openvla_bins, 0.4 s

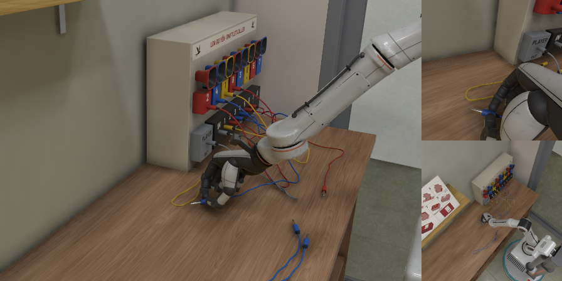R -12 161 1389, -48 86 17, -36 -36 86, 0, tips 25 50 155, 26 78 157, 10 62 96, -14 57 85, -30 57 77. Base. Camera 684, 4 -93 -37

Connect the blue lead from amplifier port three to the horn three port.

168 71 131 123 145 133 0 129 131 127 129 126 126 128 128 125 128 129 125 128 129 126 128 128 128
